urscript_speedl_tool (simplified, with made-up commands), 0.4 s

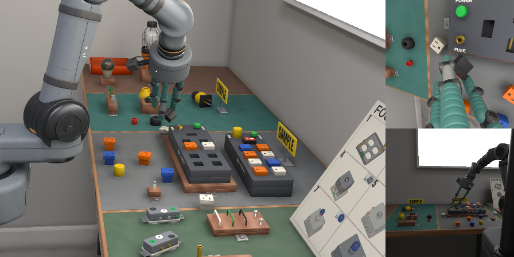R -40 494 1482, -6 87 49, 82 32 -48, 39. Base. Camera 1425, 3 34 94, 100 -7 0

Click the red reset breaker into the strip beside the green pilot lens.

speedl(in_tool([0.023, 0.065, -0.010, 0.43, 0.30, 0.52]), a=5)
rq_move(181)
set_base([0.000, 0.000, 0.000])
